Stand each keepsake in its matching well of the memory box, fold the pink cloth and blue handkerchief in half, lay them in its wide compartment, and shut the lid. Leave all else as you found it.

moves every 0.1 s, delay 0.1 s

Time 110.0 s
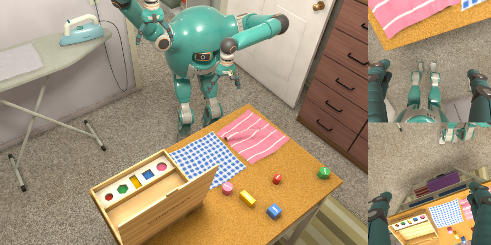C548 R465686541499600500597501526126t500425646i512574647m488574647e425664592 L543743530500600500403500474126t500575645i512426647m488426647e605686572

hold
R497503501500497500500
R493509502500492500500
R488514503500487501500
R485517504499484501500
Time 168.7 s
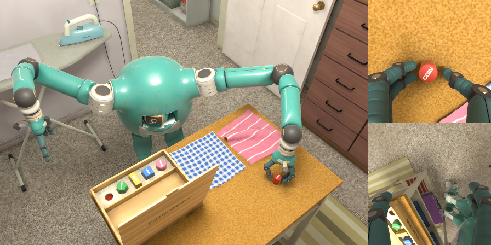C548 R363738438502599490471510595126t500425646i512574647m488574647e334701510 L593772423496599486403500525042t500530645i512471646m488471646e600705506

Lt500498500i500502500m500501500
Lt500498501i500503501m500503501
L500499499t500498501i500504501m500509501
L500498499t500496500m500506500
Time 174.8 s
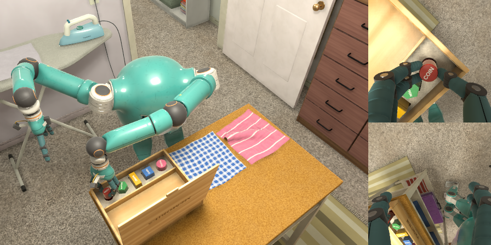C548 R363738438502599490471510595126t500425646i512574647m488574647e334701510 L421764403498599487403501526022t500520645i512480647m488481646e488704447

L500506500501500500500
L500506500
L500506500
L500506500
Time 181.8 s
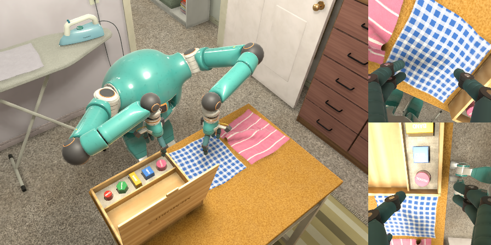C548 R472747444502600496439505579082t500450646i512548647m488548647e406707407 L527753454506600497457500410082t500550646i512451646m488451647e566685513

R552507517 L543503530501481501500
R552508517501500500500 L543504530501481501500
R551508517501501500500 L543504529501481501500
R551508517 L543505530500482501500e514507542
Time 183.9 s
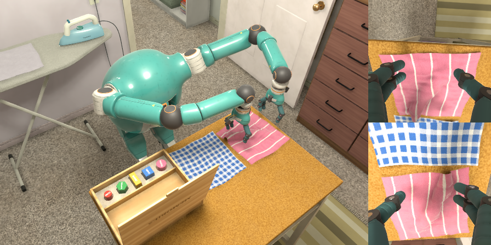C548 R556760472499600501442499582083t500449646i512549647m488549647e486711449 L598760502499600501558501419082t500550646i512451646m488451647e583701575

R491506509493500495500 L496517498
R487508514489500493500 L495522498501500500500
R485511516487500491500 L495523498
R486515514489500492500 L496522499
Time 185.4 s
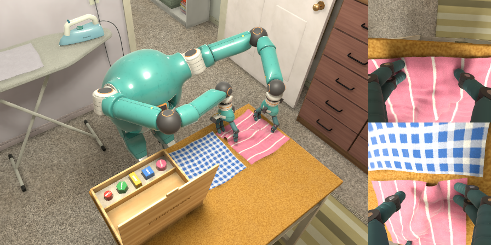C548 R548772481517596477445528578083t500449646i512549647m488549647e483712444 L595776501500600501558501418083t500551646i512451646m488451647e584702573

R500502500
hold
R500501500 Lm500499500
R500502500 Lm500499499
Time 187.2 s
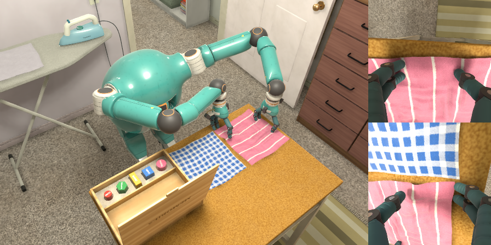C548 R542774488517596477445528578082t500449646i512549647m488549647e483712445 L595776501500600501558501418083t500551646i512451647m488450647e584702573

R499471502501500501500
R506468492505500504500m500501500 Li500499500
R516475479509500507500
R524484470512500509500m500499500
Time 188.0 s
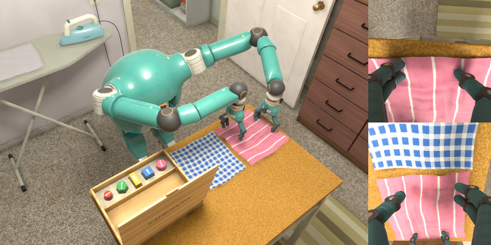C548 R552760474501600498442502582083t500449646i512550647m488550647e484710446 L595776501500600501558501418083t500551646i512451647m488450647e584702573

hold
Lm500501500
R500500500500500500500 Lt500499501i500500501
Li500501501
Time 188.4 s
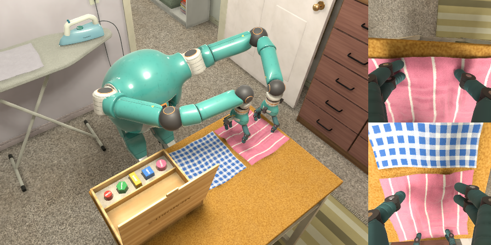C548 R554760472499600501442499582083t500449646i512550647m488550647e485711448 L595777501499600502558502418084t500551645i512449646m488450647e584702572

hold
R501502500
R502511499500499500500 L500500500i500501500
R504521498500498499500 L500500500500499500500i500502500
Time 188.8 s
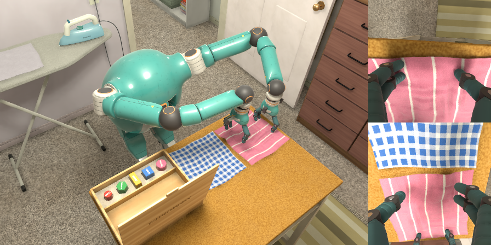C548 R555760472499600501442498582083t500449646i512550647m488550647e485711448 L595776501500600501558501418084t500551645i512449647m488450647e584702573

R505527498
R504529499499498500500 L501500500500499500500
R502525500 L501499500
R501519500 L500499500500499500500
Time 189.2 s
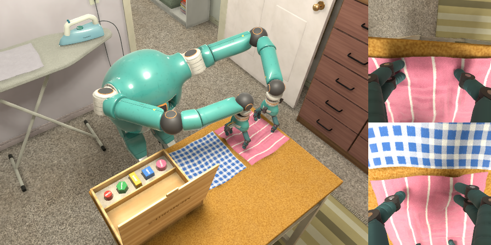C548 R556771471499600501440499580083t500449646i512550647m488550647e486717448 L595776501500600501559501419083t500551646i512450647m488450647e584703573

R500510500
R500503500 L500500500i500499500
hold
hold
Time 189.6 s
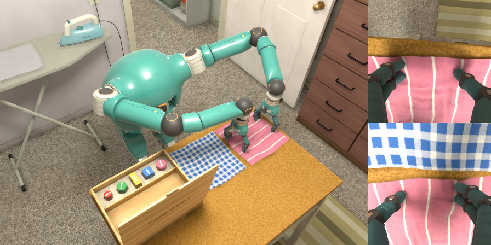C548 R557776471499600500439499580083t500449646i512550647m488550647e486720448 L595776501500600501560501420083t500550646i512451647m488450647e584702573

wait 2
R500501500 L500502500
R500503500 L500503500
R500503500 L500503500
R500503500 Lt500501500
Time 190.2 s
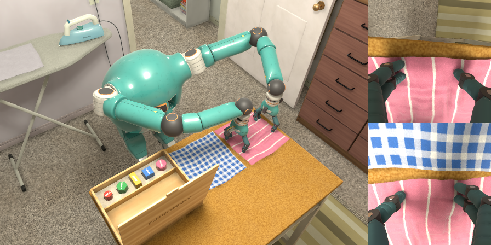C548 R556777471499600500440499580083t500449646i512550647m488550647e486720448 L595776501500600501560501420083t500550646i512450647m488450647e584703573

R500503500 Li500501500
R501503500
R501502500
R500502500
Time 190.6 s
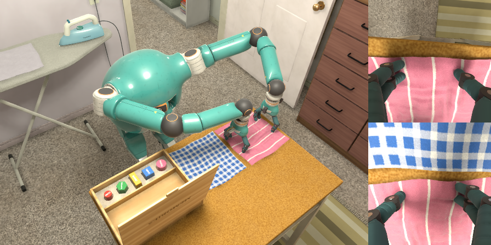C548 R556778471499600500439499580083t500449646i512550646m488550646e486721448 L595776501500600501560501420083t500550646i512450646m488450647e584703573

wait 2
Rt500508500i500491500m500491500 Lt500492500i500509500m500508500
Rt500512500i500488500m500488500 L500502500t500488500i500512500m500512500
Ri500488500m500488500 Li500512500
Ri500488500m500488500 Lt500491500i500512500m500512500
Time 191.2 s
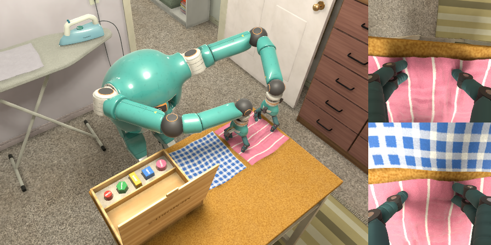C548 R556778472499600500439499580071t500455646i512543646m488543646e486721447 L595776501500600501560501420071t500545646i512457646m488457647e584703573

Rt500507500i500488500m500488500 Lt500493500i500512500m500512500
Rt500511500i500488500m500488500 Lt500489500i500512500m500512500
Rt500512500i500488500m500488500 Lt500488500i500512500m500512500
Rt500512500i500488500m500488500 Lt500488500i500512500m500513500
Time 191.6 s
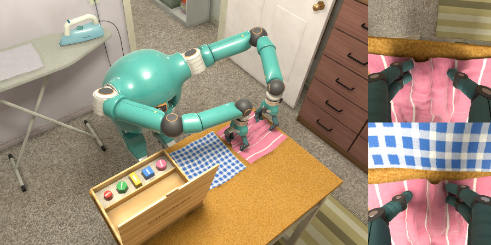C548 R556778472499600500439499580052t500463646i512533647m488532647e486720447 L595776501500600501560501420053t500537646i512468647m488466647e584703573

Rt500513499i500488500m500488500 L501503500500499500500t500487500i500512500m500513500
Rt500503499i500498500m500498500 Lt500497499i500502499m500503499
Rt500507498i500496499m500495499 L500503500t500493498i500505499m500507498
R501502498t500509498i500493498m500492498 L501502500t500491497i500507498m500510497
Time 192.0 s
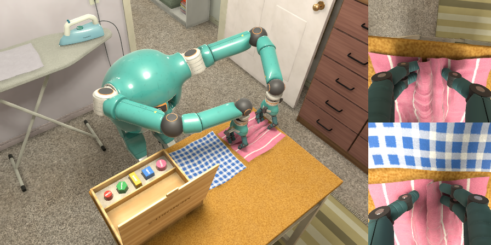C548 R556778472499600500439499580034t500473646i512524647m488524647e486720447 L595776501500600501560501420036t500529646i512477646m488473647e584703573

Rt500509498
Lm500506499
Rt500504499i500495499m500495499 Lt500496500i500504500m500504500
Li500504500
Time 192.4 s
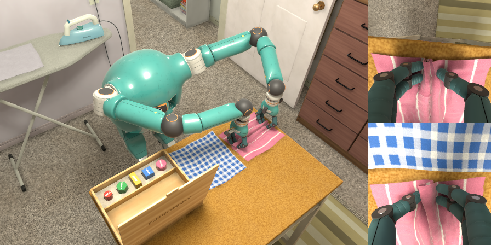C548 R557778471499600500439499580020t500481644i512518645m488517645e486721447 L595777501500600501560501420020t500520643i512482645m488483645e584703573

Rt500503500i500496500m500497500 Lt500497500i500504500m500503500
Rt500503500m500497500 Lt500497500i500505499m500503500
Ri500497500 Lt500497500i500505499m500503500
Rt500504499m500497499 Lt500497499i500504499
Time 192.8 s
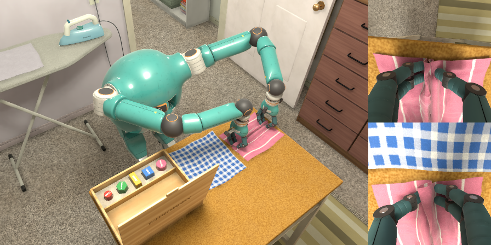C548 R557778471499600500440499580014t500483644i512515645m488514645e486721447 L595776501500600501560501420013t500517644i512486645m488486645e584703573

Rt500503500 Lt500498500i500503500m500502500
Rt500501500m500499500 Lt500500501i500501500m500501500
Rt500499501i500500501m500500501 Lt500502501i500500501m500500501
Ri500501501 Lm500499501
Rt500502500i500498500m500497500 Lt500498500i500502500m500502500
R500501500t500505499i500496499m500496499 L500500499t500496499i500503499m500504499
Rm500496499 Lt500495499i500504499
Rt500505498i500497499m500496499 Lt500496499i500504499m500503499
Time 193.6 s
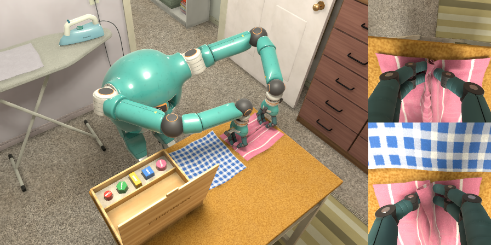C548 R557778471499600500440499580010t500485644i512513645m488512646e486720447 L595776501500600501560501420008t500514644i512489645m488489645e584703573

Ri500497500m500496499 Lt500497499m500503499
R500500500 Lt500497499i500503499
Rt500502500
Rm500497500 Lm500502500
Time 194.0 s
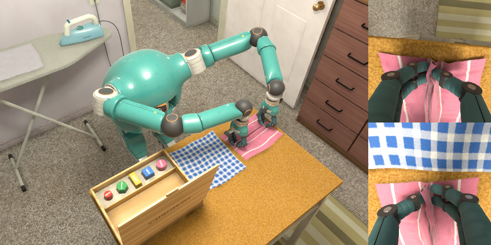C548 R556778471499600500439499580003t500489643i512509645m488509645e486721447 L595776501500600501560501420003t500512643i512492645m488492645e584703573

Ri500498500
Rt500502500
R500497500i500498499m500497499 L500497500i500503499
R500491500t500503499i500497499m500497499 L500491500t500497499
R500482500m500497499 L500483500
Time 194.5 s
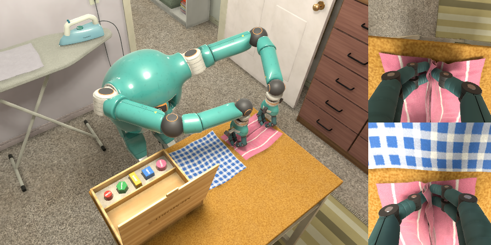C548 R556777471499600500439499580000t500491643i512508645m488508645e486720447 L595776501500600501560501420001t500511643i512492645m488493645e584703573

R500473500 L500476500i500503500m500501500
R500472501 L500475500
R500477501 L500480500m500502500
R500485500 L501487500i500503499m500502499
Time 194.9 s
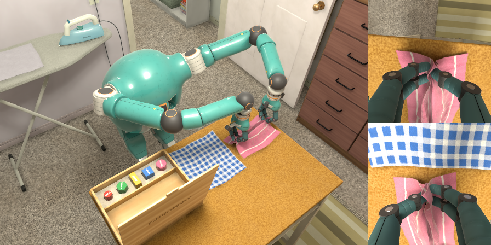C548 R556767471499600500440499580000t500491643i512507645m488507645e486715448 L595767501500600501560501420000t500510643i512493645m488493645e583701574

R500494500 Lt500497500
L500499500
hold
Lt500497499i500504499m500502500
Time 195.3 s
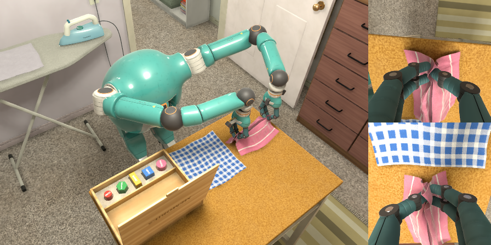C548 R557763471499600500440499580000t500491643i512507645m488507645e486713449 L595763501500600501560501420000t500509644i512494645m488494645e583701574

R500500500
R500491497500500499500 L501491497499501500500t500497499
R500477493499501498500 L501478491498501499500m500503499
R500466489497502498500 L501466487497501498500t500496498
R500460487496502498500 L502460485497501497500
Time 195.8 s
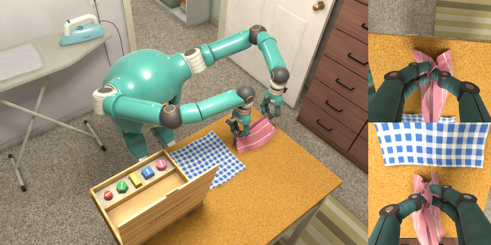C548 R557757469501600499440502580000t500491643i512507645m488507645e485710449 L596757498501600499559499420000t500510644i512494646m488495645e583700574

R496459485496501497500 L499460482496502497500e498487488
R491461480496501497500 L493462478496502497500e497484485
R482468473496501497500 L484468472496501496500
R473478467496501497500 L474477466495500496500
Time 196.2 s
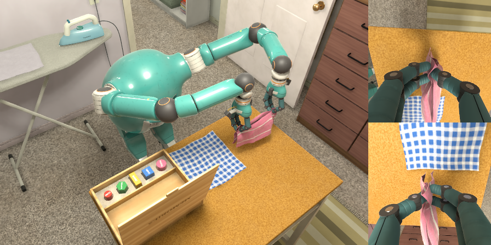C548 R554739461505600493442509581000t500491643i512507645m488507645e482700448 L594739490505600493557491418000t500510644i512494646m488495645e582695568

R466488463495501497500 L466487463495500497500
R462496463496500497500 L462495462496500497500
R460500463496500497500 L461500463496500497500e495487470
R459500462496500498500 L460501463496500498500e492486468
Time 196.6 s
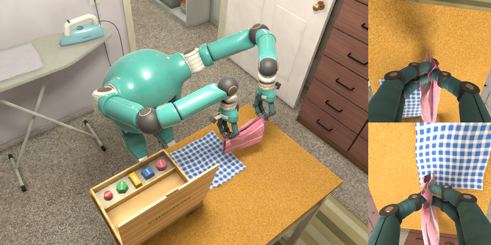C548 R539735445511598486443518581000t500491643i512507645m488507645e467696431 L579735473511598486557483419000t500510644i512494646m488495645e581689557

R460500463496500498500 L460500463496500498500e491487466
R461501464496500498500 L461500463496500497500e489488465
R461500464497500498500 L461500463495500497500
R460501463497500498500 L461500463495500497500
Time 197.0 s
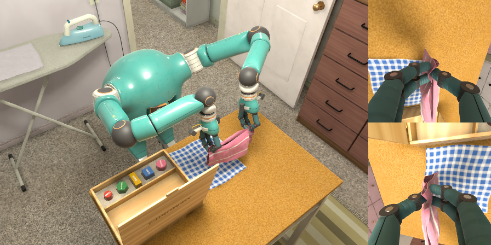C548 R521735429515597479444525579000t500491643i512507645m488507645e448697417 L561735457515597480556475421000t500510644i512494646m488495645e577683542

R460500463496500497500 L461499462495501498500
R460501463496500497500 L461500462496501498500e478491461
R460500463496500498500 L461500463496500497500e474491462
R460500463496500498500 L460500463495500497500e472493463
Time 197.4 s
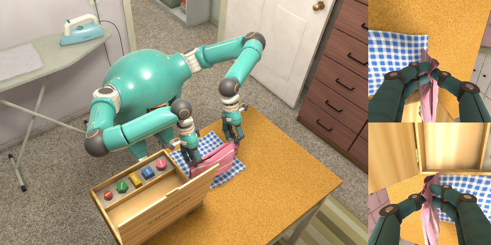C548 R504735412519595474446533577000t500491643i512507645m488507645e426700409 L544735440518595474554468422000t500510644i512494646m488495645e569679524

R461501463496500498500 L461500464495500497500
R461500463496500497500 L462499463495500497500
R460500463496500497500 L461500463496500497500
R460500463496500497500 L461500462495500497500
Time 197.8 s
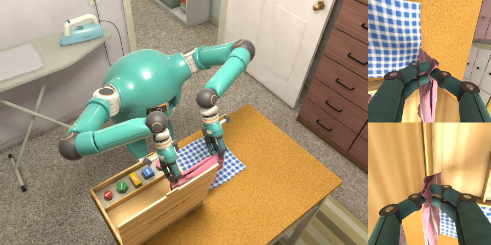C548 R486735396523592468447539575000t500491643i512507645m488507645e404703408 L526735423522592468553461425000t500510644i512494646m488495645e555678508

R460500463496500497500 L461500462495500497500
R460500463496500497500 L461499462495500497500
R460502463496501497500 L460501463495501496500e453507473
R462505464496501497500t500503499 L461503464495501496500
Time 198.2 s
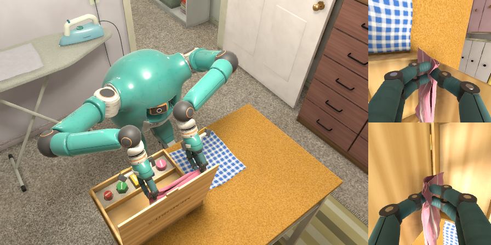C548 R469735379527589463449546573000t500491643i512507645m488507645e384705413 L508735407526589462551454427000t500510644i512494646m488495645e537680493

R468515470496500498500 L468514470496500498500
R477529479497500498500 L478529479497500499500
R485537491m500497499 L486537490
R488538501 L489538501
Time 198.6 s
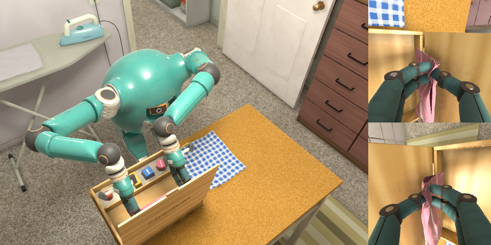C548 R456744367530586458451551570000t500491643i512507645m488507645e372706420 L496744395529586458549449429000t500510644i512494646m488495645e520687483

R488533509499500499500 L489534510499500499500
R488528515498500499500 L488529516
R488523517 L488523518499500500500
R488521517 L489521517
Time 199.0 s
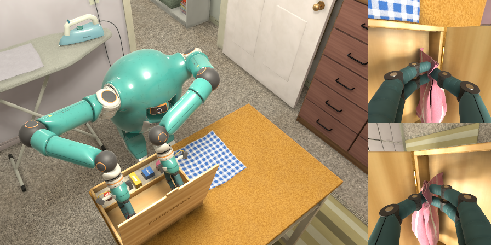C548 R451758372531585457451553569000t500491643i512507645m488506645e364706425 L490758400530585457549448430000t500510644i512494646m488495645e520691481

R489519516 L490519516
R489518515501500500500 L490518515501500500500
R490516513501500501500 L490516514502500501500e496499500
R492514512502500501500 L491514512e497500500
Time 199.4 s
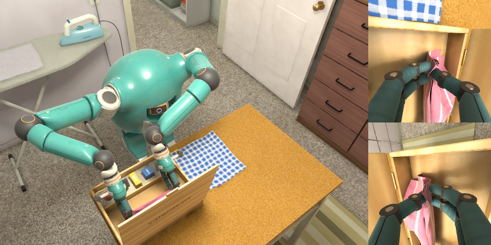C548 R446766379531585457451553570000t500491643i512507645m488506645e359704430 L486766407530585457549448430000t500510644i512494646m488495645e520691481

R494509508 L494509508
R497504503 L498504504
hold
hold
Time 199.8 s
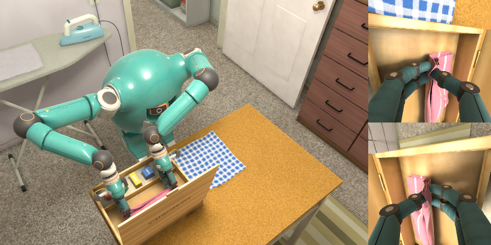C548 R444769382530586458451551570000t500491643i512507645m488506645e358704432 L484769410529586458549448430000t500510644i512494646m488495645e519691481

hold
Rt500501500i500499500m500499500 L500500500t500497499i500502499m500501500
Rt500496501i500504501m500505501 Lt500503500i500495500m500494500
Rt500491501i500510501m500511501 Lt500509501i500489501m500488501
Rt500490502i500511501m500512501 Lt500510501i500488501m500487501
Lt500508501i500491501
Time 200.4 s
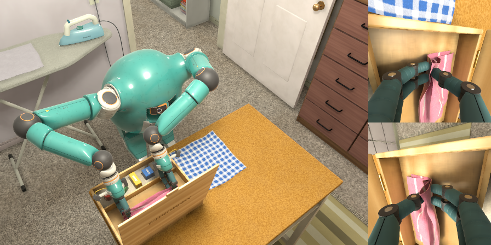C548 R444769382530586459451551570006t500487644i512511646m488510646e358704432 L484769410529586458549449430005t500513644i512490646m488490645e519691481

hold
hold
Rt500499500
hold
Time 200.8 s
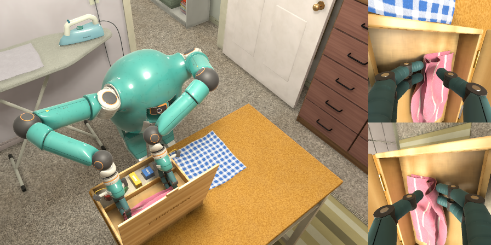C548 R444769382530586459451551570021t500481646i512519646m488519646e358704432 L484769410529586458549449430022t500520645i512482647m488481646e519691481

hold
R498494503 L498494502501500500500
R496484507501500501500 L495484506502500501500
R495477507505500504500 L495476507504500503500
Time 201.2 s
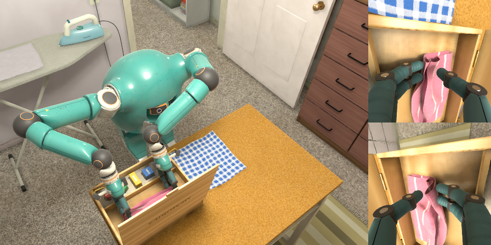C548 R443767383530586459451551570022t500480646i512519646m488519646e357703433 L483767410529586459549449429022t500521645i512481647m488481646e519691481

R497474504510500507500 L497474504509500507500
R500475501513500509500 L500476499513500509500
R502479498515500510500 L502479497514500510500
R503484497513500509500 L502484497512500509500
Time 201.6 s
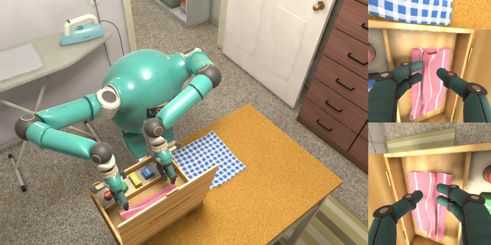C548 R442756384518595475446531578022t500480646i512519646m488519646e362705427 L482756412517595475555469422022t500521645i512481647m488481646e522690482

R502489498509499507500e518503484 L502489497509500506500
R501494499505500504500 L501494498505500503500
hold
R500500500
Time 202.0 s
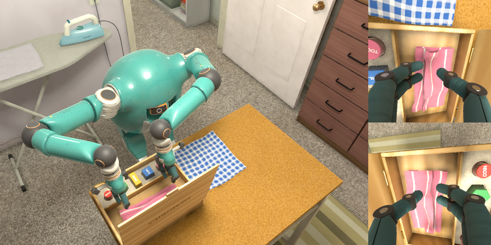C548 R443752384512598484444520580022t500480646i512519646m488519646e368706423 L483752412511598484556480420022t500521645i512481647m488481646e521692481

R500500500500500500500 L499500500500500500500
hold
Rt500499500i500501500m500501500 L500500500t500501500i500498500m500499500
R506500505t500491500i500509500m500509500 L507501506t500510500i500490500m500490500
R517500514501500501500t500482500i500518500m500518500 L518501516502500501500t500518500i500482500m500482500
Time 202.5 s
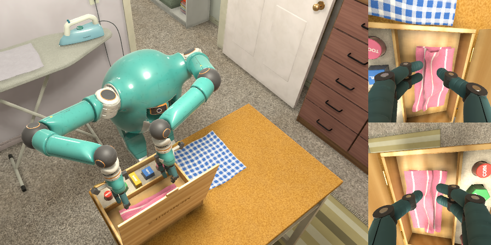C548 R443753384512598484444519580023t500479646i512520647m488520646e368706422 L483753412511598484556480420024t500521645i512480647m488480646e521692481

R528501524502500502500t500476500i500524500m500524500 L529502525503499502500t500524500i500476500m500476500
R535502530503500502500t500478500i500523500m500523500 L535502530503499503500t500521500i500478500m500478500
R536502531503500503500 L537503533503500503500
R536503532503499503500 L537503534504500502500
